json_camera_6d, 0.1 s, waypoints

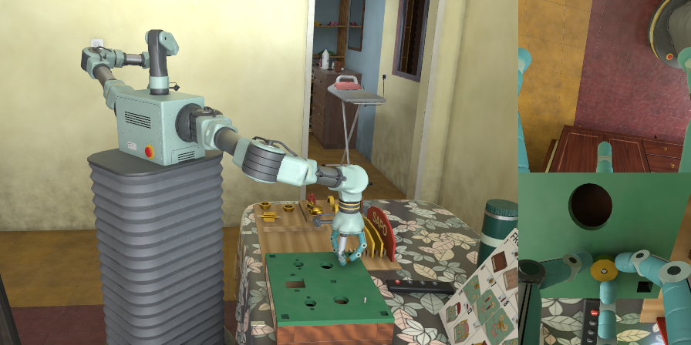R 250 248 1344, -1 95 31, 43 -27 86, 26, tips 0 -22 145, 17 11 145, -16 14 145. L -470 -278 2157, -1 95 30, 73 22 -65, 142, tips 0 82 147, 71 -41 147, -71 -41 147. Base. Camera 737, 1 -95 -30
{"right": {"position": [0.250, 0.248, 1.344], "rotation": [-0.903, -0.142, 0.405, 0.429, -0.272, 0.861], "gripper": 0.026, "thumb": [0.000, -0.022, 0.145], "index": [0.017, 0.011, 0.145], "middle": [-0.016, 0.014, 0.145]}, "left": {"position": [-0.470, -0.278, 2.157], "rotation": [0.681, -0.213, 0.700, 0.732, 0.216, -0.646], "gripper": 0.142, "thumb": [0.000, 0.082, 0.147], "index": [0.071, -0.041, 0.147], "middle": [-0.071, -0.041, 0.147]}, "base": [0.000, 0.000, 0.000]}

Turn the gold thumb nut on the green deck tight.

{"right": {"position": [0.250, 0.233, 1.340], "rotation": [-0.903, -0.143, 0.405, 0.429, -0.272, 0.861], "gripper": 0.049, "thumb": [0.000, -0.034, 0.146], "index": [0.030, 0.018, 0.146], "middle": [-0.031, 0.019, 0.146]}, "left": {"position": [-0.470, -0.279, 2.157], "rotation": [0.681, -0.214, 0.700, 0.732, 0.216, -0.646], "gripper": 0.142, "thumb": [0.000, 0.082, 0.147], "index": [0.071, -0.041, 0.147], "middle": [-0.071, -0.041, 0.147]}, "base": [0.000, 0.000, 0.001]}
